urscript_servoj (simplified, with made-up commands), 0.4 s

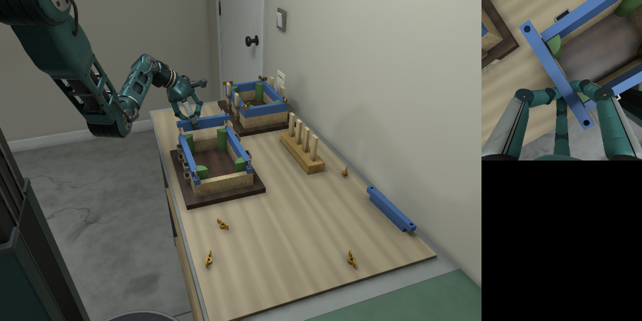R joints -64 20 84 -42 -69 -147, 394 373 143, 31 -14 -94, -86 -47 -21, 11, tips 0 -7 148, 21 12 155, -8 4 148. Torso joints 836. Base. Camera 202 -697 709, 26 79 -56, 95 -32 -2
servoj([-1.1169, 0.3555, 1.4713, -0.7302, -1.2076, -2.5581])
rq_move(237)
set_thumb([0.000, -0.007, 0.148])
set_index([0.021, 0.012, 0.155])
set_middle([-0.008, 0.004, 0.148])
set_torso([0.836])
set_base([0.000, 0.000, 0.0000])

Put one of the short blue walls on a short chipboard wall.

servoj([-1.1268, 0.3523, 1.4641, -0.7536, -1.2086, -2.5382])
rq_move(255)
set_thumb([0.000, -0.003, 0.145])
set_index([-0.006, -0.003, 0.140])
set_middle([0.002, -0.002, 0.142])
set_base([0.000, 0.000, -0.0001])
